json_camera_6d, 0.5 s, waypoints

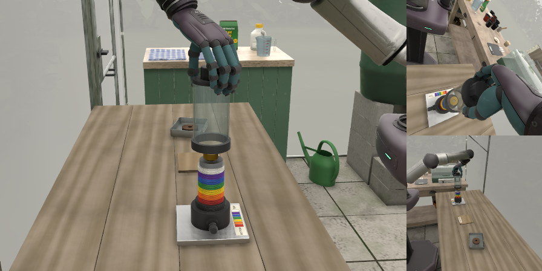R 17 -96 842, 1 93 35, 79 21 -57, 63, tips 15 8 124, 21 85 125, 4 86 125, -13 80 121, -28 81 109. Base. Camera 499, 0 -94 -35
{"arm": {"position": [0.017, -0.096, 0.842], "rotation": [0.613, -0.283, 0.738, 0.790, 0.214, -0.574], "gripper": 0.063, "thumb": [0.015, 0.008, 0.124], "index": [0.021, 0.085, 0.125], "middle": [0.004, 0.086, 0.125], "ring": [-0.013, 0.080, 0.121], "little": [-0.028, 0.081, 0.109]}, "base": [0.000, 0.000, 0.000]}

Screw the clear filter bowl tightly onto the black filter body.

{"arm": {"position": [0.017, -0.029, 0.866], "rotation": [0.398, -0.330, 0.856, 0.917, 0.140, -0.372], "gripper": 0.048, "thumb": [0.016, 0.030, 0.122], "index": [0.020, 0.073, 0.124], "middle": [0.005, 0.079, 0.125], "ring": [-0.012, 0.077, 0.121], "little": [-0.028, 0.081, 0.109]}, "base": [0.000, 0.000, 0.000]}
